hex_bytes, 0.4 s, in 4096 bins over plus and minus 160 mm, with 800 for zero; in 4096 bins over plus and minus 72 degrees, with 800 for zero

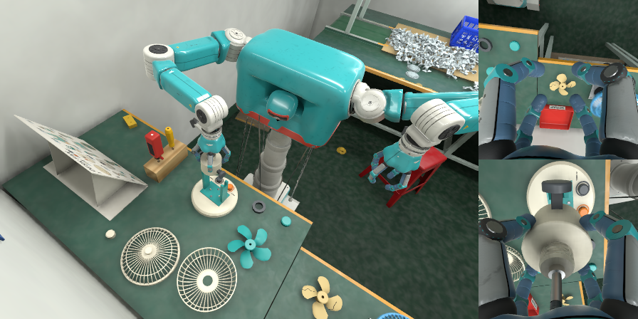R -44 658 523, -1 100 0, 100 1 -1, 65, tips 0 -40 123, 38 0 123, 0 38 123, -40 0 123. L 441 533 389, 0 100 1, 95 0 30, 44, tips 0 29 123, 29 0 123, 0 -29 123, -29 0 123. Base. Camera 901, 6 78 63, 100 -8 0

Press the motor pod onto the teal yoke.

7E487D9247FD80571B9AE800800800800800800800800800800800800800800800800800800A60800800800800800800800800800800800800800800800
